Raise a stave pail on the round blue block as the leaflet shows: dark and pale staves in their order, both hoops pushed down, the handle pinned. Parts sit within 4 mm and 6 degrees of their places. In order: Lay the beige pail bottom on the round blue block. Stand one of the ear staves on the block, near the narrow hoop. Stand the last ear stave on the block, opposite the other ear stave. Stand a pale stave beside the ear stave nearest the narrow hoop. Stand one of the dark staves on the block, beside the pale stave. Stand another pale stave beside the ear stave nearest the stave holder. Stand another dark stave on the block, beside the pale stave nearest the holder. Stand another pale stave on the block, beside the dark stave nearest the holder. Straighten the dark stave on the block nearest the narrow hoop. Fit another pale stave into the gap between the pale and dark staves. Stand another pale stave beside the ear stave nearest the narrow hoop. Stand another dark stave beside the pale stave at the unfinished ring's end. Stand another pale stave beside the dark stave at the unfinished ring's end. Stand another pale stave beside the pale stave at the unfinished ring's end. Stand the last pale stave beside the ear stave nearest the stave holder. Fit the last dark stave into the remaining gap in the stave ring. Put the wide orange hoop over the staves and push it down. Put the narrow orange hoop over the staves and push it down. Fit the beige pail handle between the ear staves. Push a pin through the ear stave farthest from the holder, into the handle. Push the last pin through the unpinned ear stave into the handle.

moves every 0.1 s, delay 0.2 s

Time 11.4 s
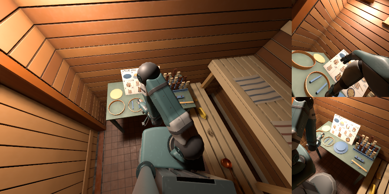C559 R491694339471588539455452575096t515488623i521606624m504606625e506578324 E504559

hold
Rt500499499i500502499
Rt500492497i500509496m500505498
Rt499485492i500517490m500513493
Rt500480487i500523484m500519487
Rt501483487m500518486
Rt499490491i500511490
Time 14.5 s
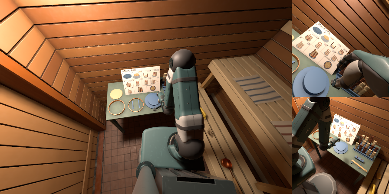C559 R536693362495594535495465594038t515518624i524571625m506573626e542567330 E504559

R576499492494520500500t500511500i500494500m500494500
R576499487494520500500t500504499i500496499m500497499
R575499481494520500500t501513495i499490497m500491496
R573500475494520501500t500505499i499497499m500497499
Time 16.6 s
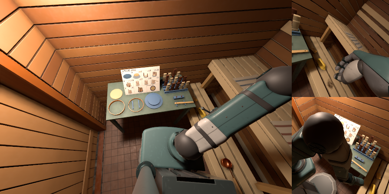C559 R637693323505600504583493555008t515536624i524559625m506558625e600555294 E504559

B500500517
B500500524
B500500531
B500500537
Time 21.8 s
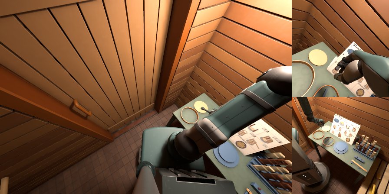C559 R637693322506600503583493555008t515536624i524559625m506558625e600555291 E504559

R499499499 B516499485
hold
hold
hold
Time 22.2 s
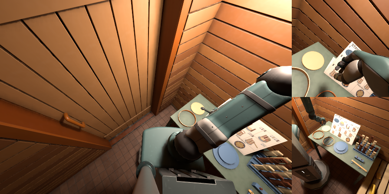C559 R637693322505600503583494555008t515536624i524559625m506558625e600555293 E504559

hold
hold
B500500500 E497500
E480500
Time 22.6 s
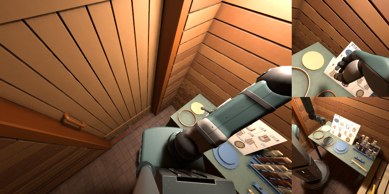C559 R637693323505600504583493555008t515536624i524559625m506558625e600555294 E504559

E452499
E418498
E388497
E366496
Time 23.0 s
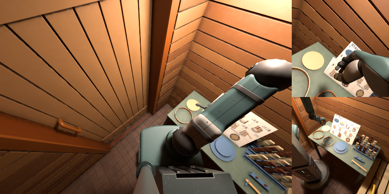C559 R625693338505600504576493564008t515536624i524559625m506558625e592555305 E497559

E355496
E357497
E370497
E395498
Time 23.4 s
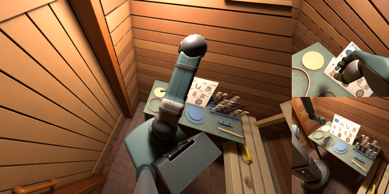C558 R548693387502600506529493596008t515536624i524559625m506558625e538556341 E464558

E427498
hold
hold
hold
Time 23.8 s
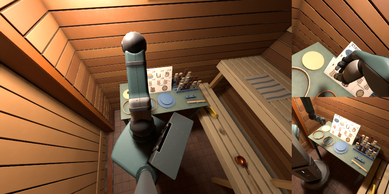C557 R475694390499600506484493598008t515536624i524559625m506558625e486556345 E438557

hold
hold
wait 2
R497500508500498499500
R493500518501496497500
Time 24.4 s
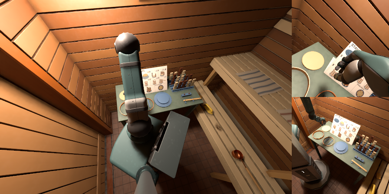C557 R472694389499600506482493598008t515536624i524559625m506558625e484556345 E436557

R487503531501493496500
R483508540501491494500
R485525533501492495500
R490542520501495497500
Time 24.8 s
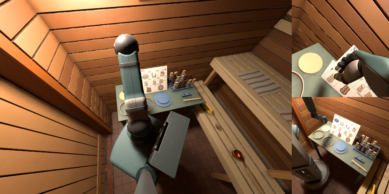C557 R467695402504600508472494596008t515536624i524559625m506558625e482560348 E436557

R495552510
R499553502
R500542499
R500526499
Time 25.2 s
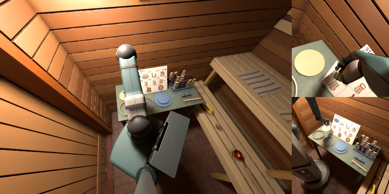C557 R464713408507599508467494594008t515536624i524559625m506558625e479574356 E436557

R500512499
R500504499
hold
hold
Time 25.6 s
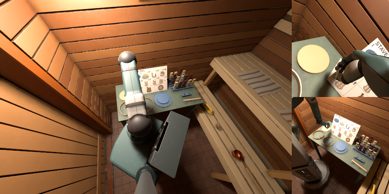C557 R464723408506599509467494594008t515536624i524559625m506558625e478585362 E436557

hold
R500505500e500505500
R500513500e500513500
R500520500e500520500
R500523500e500523501
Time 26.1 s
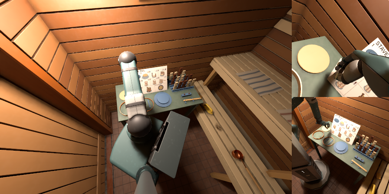C557 R464724408506599509467494594008t515536624i524559625m506558625e477586362 E436557

R500523500e500523501
R500519500e500519500
R500512500e500512498
hold
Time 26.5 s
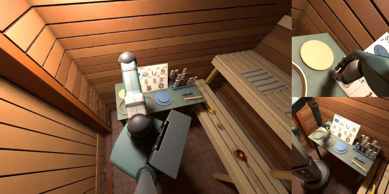C557 R464725408506599509467494594008t515536624i524559625m506558625e477588362 E436557

hold
hold
hold
hold
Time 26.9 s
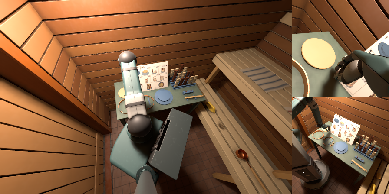C557 R464723408506599509467494594008t515536624i524559625m506558625e478585362 E436557

R498509499500499500500
R497518498
R497521499500499500500
R499518499
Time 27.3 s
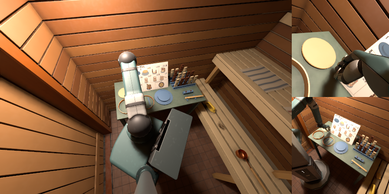C557 R464725407506599509467494594008t515536624i524559625m506558625e477587362 E436557

R500510499
R500503500
hold
hold
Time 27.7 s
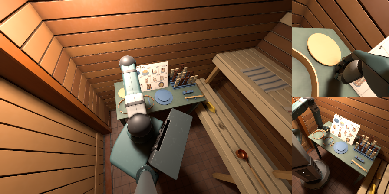C557 R463732407507599509466494594008t515536624i524559625m506558625e476594364 E436557

R500500500
R500502500
R500504500
R500505500
R500500500
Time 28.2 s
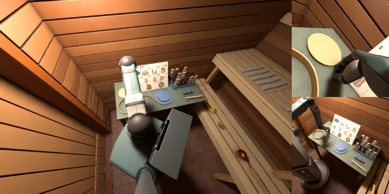C557 R463732407507599509466494594008t515536624i524559625m506558625e476594364 E436557

hold
hold
hold
hold
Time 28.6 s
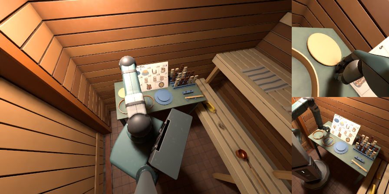C557 R463732407507599509466494594008t515536624i524559625m506558625e476594364 E436557

hold
R496499501500499500500
R492499502501498500500t501499501
R488499503501497500500t501500501
R484500504500497500500
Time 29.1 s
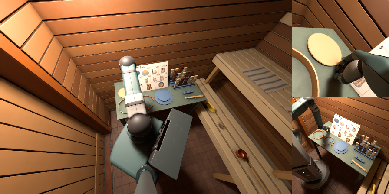C557 R463732407507599509466494594008t515536624i524559625m506558625e476594364 E436557

R481500504500496500500
R478500505500496500500
R477500505500496500500t500500499
R476500505500496500500
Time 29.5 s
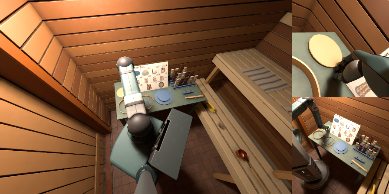C557 R456732409506599510461493592008t515535625i524558625m506558625e472595363 E436557

R478500504500496500500
R479500504500496500500
R484500503
R488500502500498500500
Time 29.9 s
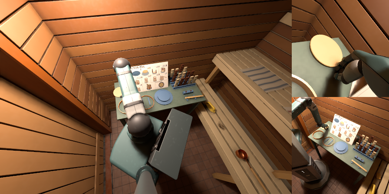C557 R446732411506599510455494589008t516536624i524558625m506558625e467596362 E436557

hold
R498499500
R503494499500501500500
R505487499t500493500i500507500m500507500
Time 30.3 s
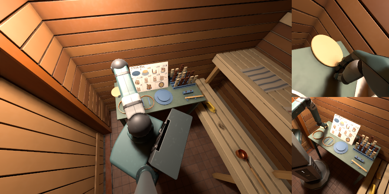C557 R441732412506599510452494588008t516535624i524558625m506558625e465597361 E436557

R502478499500500499500t500482500i499516500m500518500
R496471500499496497500i500517500
R484477501496488491500
R473488502493479485500i500505500
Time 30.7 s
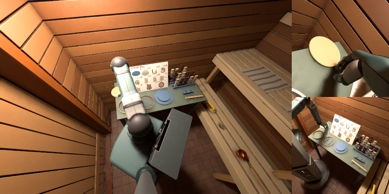C557 R442727412506599510453494588020t515529624i524564625m506565625e465591360 E436557

R464495503492472481500
R459497502491468480500
R457497501490466480500
R457497501490465481500
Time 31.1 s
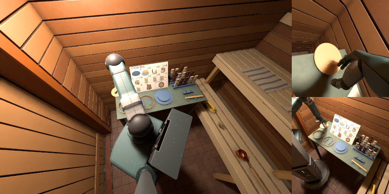C557 R431720412527596506426517566044t515518624i524576625m506576625e458587355 E436557

R458498500490464482500
R459498499489465484500
R463499500490469487500
R470501500491474490500
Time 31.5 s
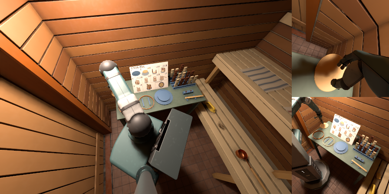C557 R415719413547588512413544522044t515517624i524576625m506576625e450595353 E436557

R482506500494483494500
R492510500497492497500
R498508500
hold
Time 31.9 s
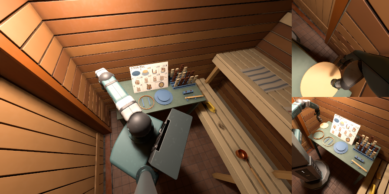C557 R403720413554581521421558481044t515517624i524576625m506576625e443617351 E436557

hold
hold
R498507497500497500500
R497515494501494500500
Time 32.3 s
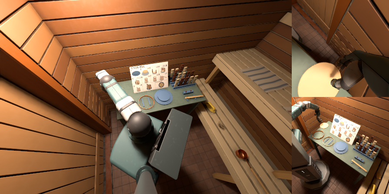C557 R402721413554581521421558480044t515517624i524576625m506576625e443618351 E436557

R497521494502493501500
R499524495502494501500
R504520499
R508514502500499500500
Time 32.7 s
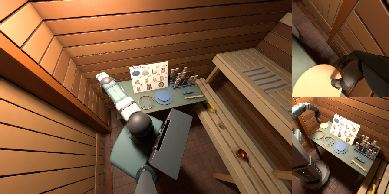C557 R401728411552581527423558475044t515517624i524576625m506576625e442621350 E436557

R510507504499500499500
R510502504499501499500
R507500502
hold
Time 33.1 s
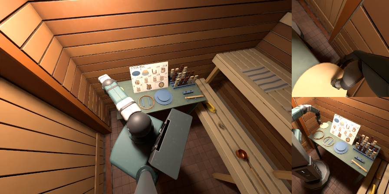C557 R405734412552581527423558473044t515517624i524576625m506576625e443626350 E436557

hold
Rt500505500i500495500m500496500
hold
Ri500495500m500496500
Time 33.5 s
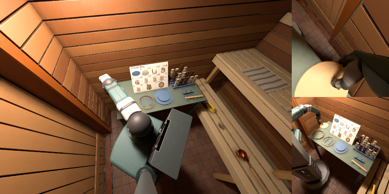C557 R406734412552581527423558474044t515517624i524576625m506576625e444625351 E436557

Rt500504500i500495500m500496500
Ri500495500m500496500
Ri500499500m500496501
Rt499503500m500496500
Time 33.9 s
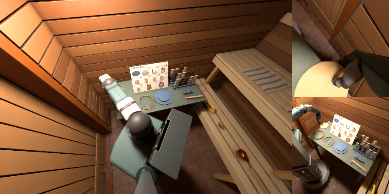C557 R406734412552581527423558474032t516523624i524570626m506571625e444625351 E436557

Rt499503500m500495500
Rt500503501m500494500
Rt500503500m501500500
Rt500504500
